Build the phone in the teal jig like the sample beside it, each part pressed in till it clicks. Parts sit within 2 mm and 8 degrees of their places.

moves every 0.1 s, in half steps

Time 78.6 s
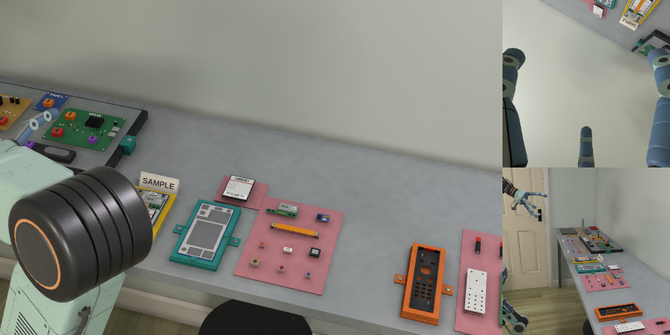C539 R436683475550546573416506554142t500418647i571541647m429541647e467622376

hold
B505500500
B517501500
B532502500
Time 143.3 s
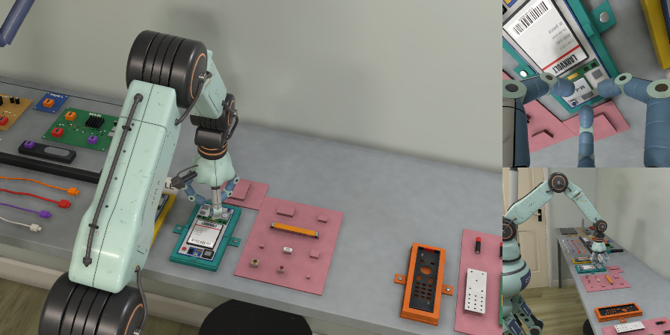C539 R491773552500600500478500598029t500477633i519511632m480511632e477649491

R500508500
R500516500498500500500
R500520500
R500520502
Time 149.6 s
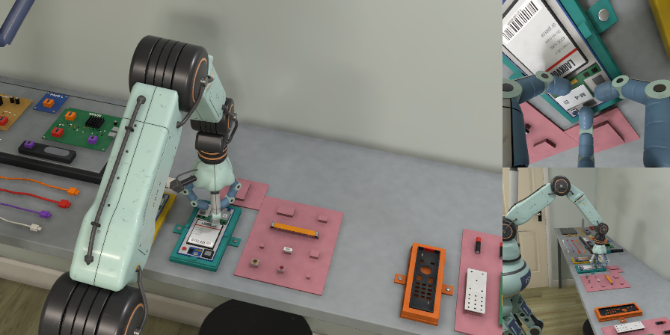C539 R491777553501600496484504599031t500473632i516509629m478512633e477653494

R500494500t500501500i504502503
Rt500502500i505502503
hold
Ri502501501
hold
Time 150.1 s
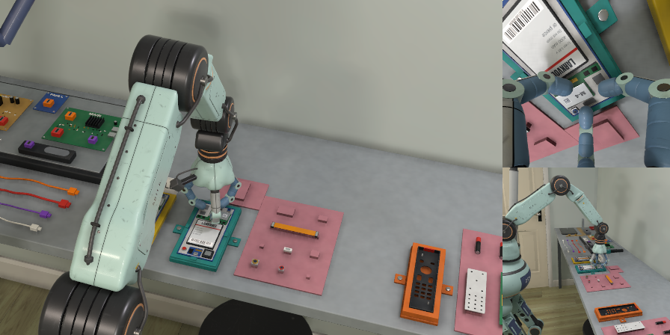C539 R491777552501600496484504599033t500475633i521512632m478512633e477652494

R500496500500498500500t500502499i499500500m502499499
R500486500502496502500t500504498i496498498m505497497
R498480498506496501500t500501500i499500500m502499499
R498482498506496501500t500503500i497498499m504498499
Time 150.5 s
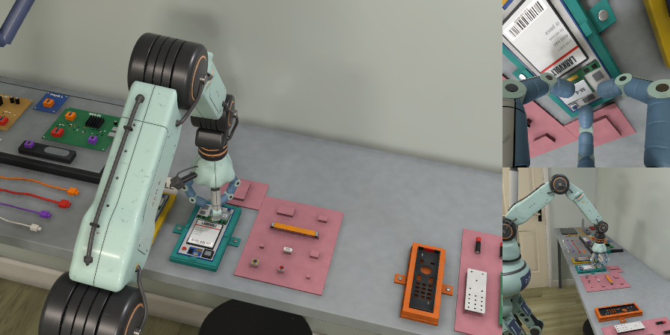C539 R491774553501600498482502598027t500478631i519511631m481510631e477650492

R498490498t500499502i501501502m499501502
Rt500500501
hold
hold
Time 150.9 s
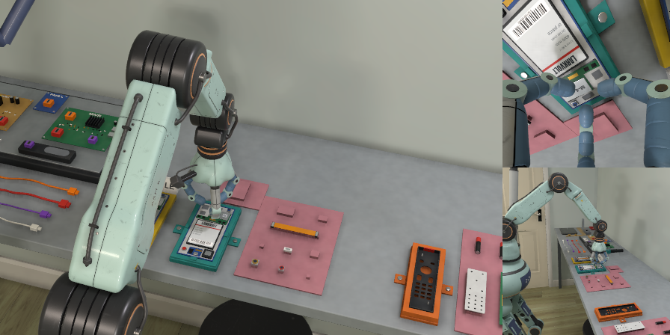C539 R491773552500600499481501598029t500478633i519512633m481511633e477649491

R500508500500498502500
R500516502
R500520502
R500520500
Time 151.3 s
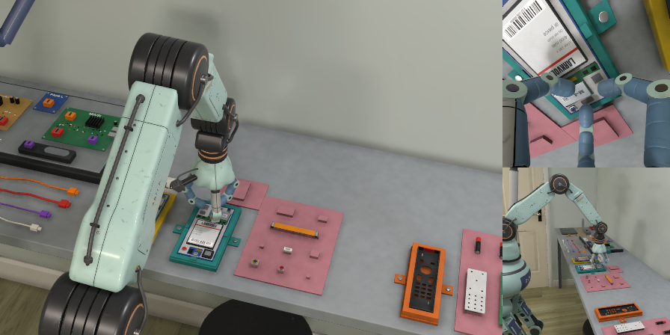C539 R491776553500600499480501598029t500478633i519512633m481511633e477651492

R500514498
R502508500
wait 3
Rt500501499i498499499m502499499
Rt500503498i496497497m505497497
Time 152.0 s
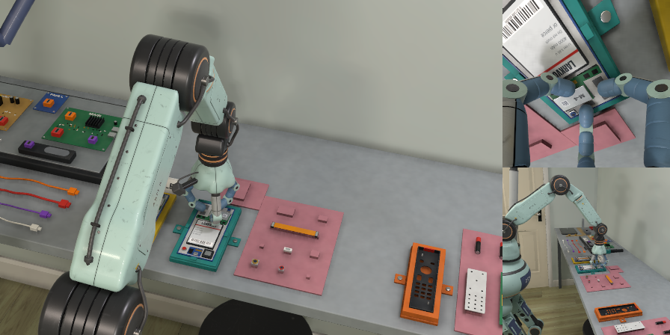C539 R491778553500600499480501598029t500478633i519512633m481511633e478652493

Rt500501499i499499499m501499499
Rt500503499i497498498m503498498
Rt500504498i496497498m505497497
Rt500505498i494497498m506496497
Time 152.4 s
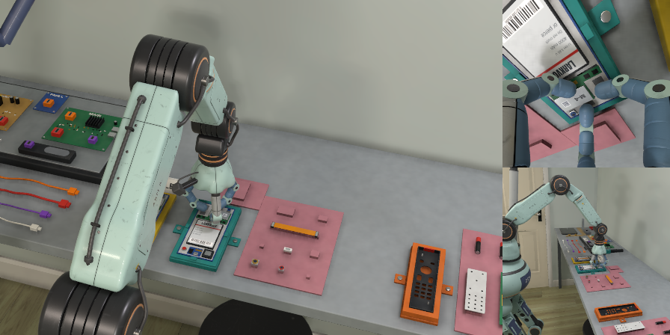C539 R491778553500600499480501598024t500479632i516509630m483511632e478652493

Rt500505498i495497498
Rt500506498m505494497
Ri498499499
Rt500506497m505493496
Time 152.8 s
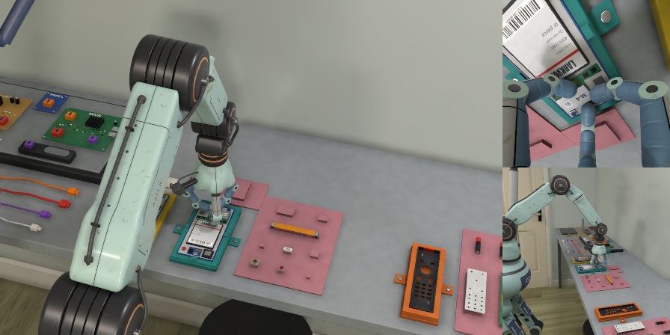C539 R491778552500600499480501598019t500480632i511506628m484512632e478652493

hold
R498498500
R498494500
R500488500
R500480500
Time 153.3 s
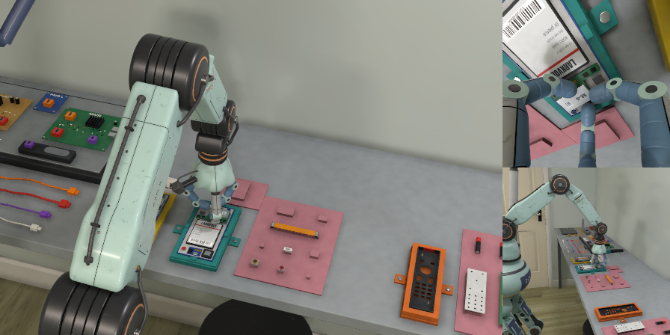C539 R491776553500600499480501598019t500480633i511506628m485512632e477651493

R500482500500498500500m504492496
R500492498500494500500
R498500500500492500500
R498502500500492500500
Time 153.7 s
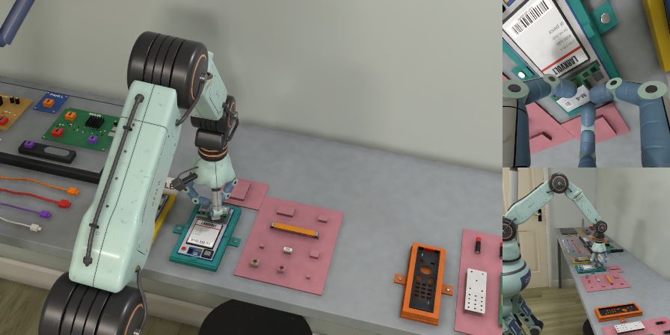C539 R491774552500600499476500597019t500480633i511506628m484512632e477650492

R500502500500494500500
hold
hold
hold
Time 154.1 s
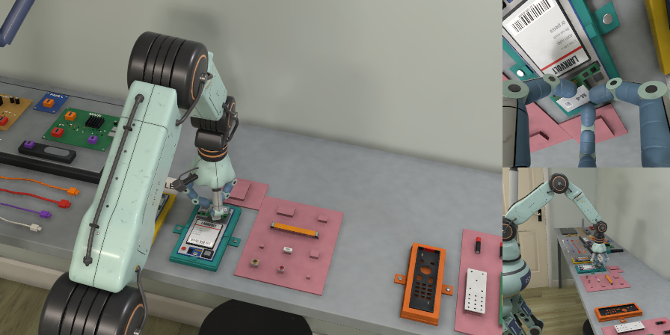C539 R491774552500600499474500597019t500480633i511506628m484512632e477650492

R500508500498512498500t500506496m504491496
R502514502494524499500
R502516502494526499500
R502514502496520499500
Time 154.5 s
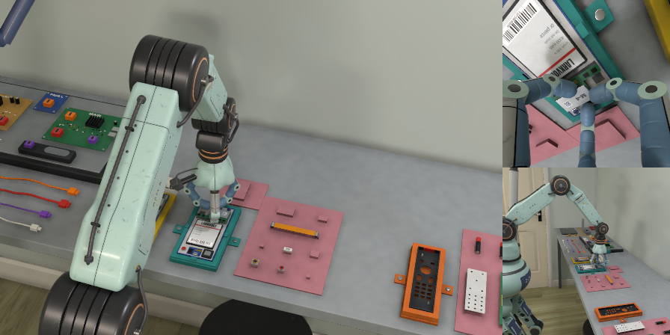C539 R491777553500600496489504599019t500480633i511506628m484511632e477652494

R500510500498510500500
hold
R500502500500492500500
R500502500500484500500
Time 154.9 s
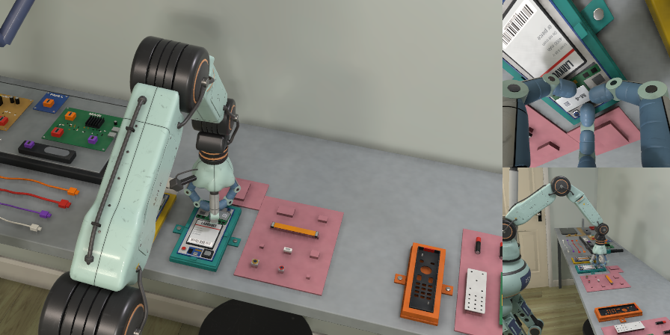C539 R491778553500600495488505599019t500479633i511506628m484511632e477653494

R500502498500482500500m503491496
R500502498500482500500
R500502500500488500500
hold
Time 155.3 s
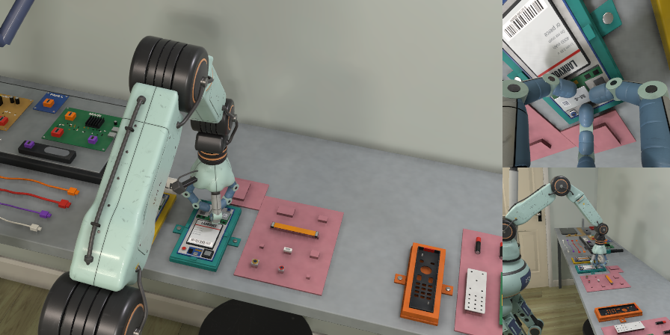C539 R491778552501600495478505598020t500479633i511506628m482510632e477653494

hold
Rt500503498m503496498
Rt500501500m501500500
Rt500498500i502501500m498501500
Rt500495500i504502500m496502500
R500502500i505503500m495502500
